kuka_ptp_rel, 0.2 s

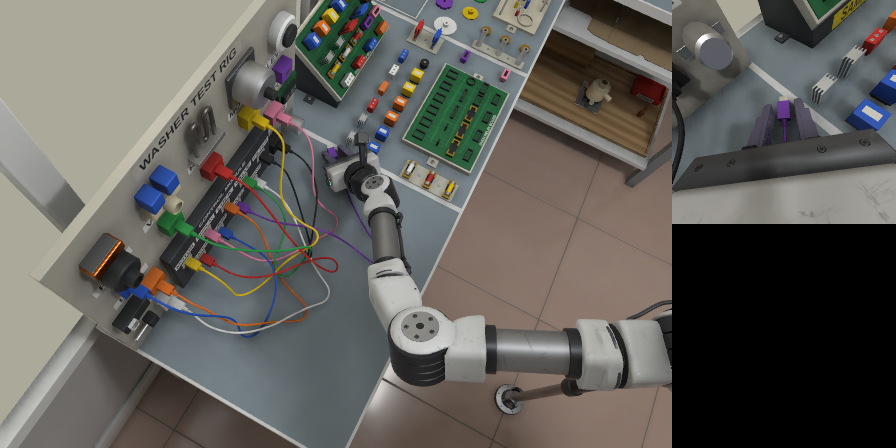R joints -46 77 117 88 -13 -25 102, 911 -52 16, 76 -29 -58, -35 -94 0, 29. Torso joints 690. Camera 544 465 1095, 21 -34 -92, -72 -69 9

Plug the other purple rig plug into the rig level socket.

GRIP(0.0)
